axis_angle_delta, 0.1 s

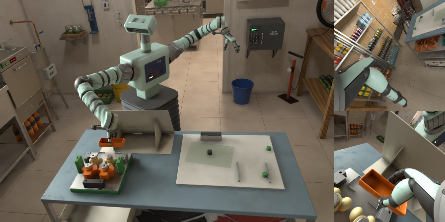R 287 -548 144, -9 -21 -97, -61 78 -11, 41, tips 13 13 105, 19 66 106, 5 67 105. L 349 466 335, 1 0 -100, -100 0 -1, 81, tips 13 10 103, 18 -89 104, 3 -89 105. Base. Camera 1332 -1101 1003, -62 58 -53, 71 69 -9

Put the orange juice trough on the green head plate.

right position: 0.5 0.2 -0.1; rotation: -0.41 0.87 0.26 0.3; gripper: 2.6; thumb: 0.2 2.8 -0.7; index: -0.1 -1.5 -0.2; middle: 0.0 -1.4 -0.3
left position: 0.5 0.2 -0.2; rotation: -0.47 0.88 0.10 0.3; thumb: 0.0 0.0 0.0
base: -2.4 -1.5 -1.6
